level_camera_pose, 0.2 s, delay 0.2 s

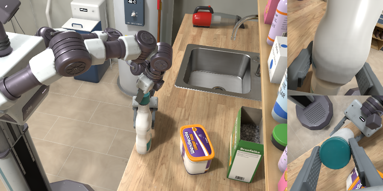R -9 726 822, -28 94 21, 58 -1 81, 48. L -6 893 817, -6 30 -95, -100 1 7, 64. Camera 1925, 0 66 75, 100 1 0
R498682456472594521558499581048 L499723454494530405400501507064

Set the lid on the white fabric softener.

R498684456472594521558499581037 L499723454494530405400501506054
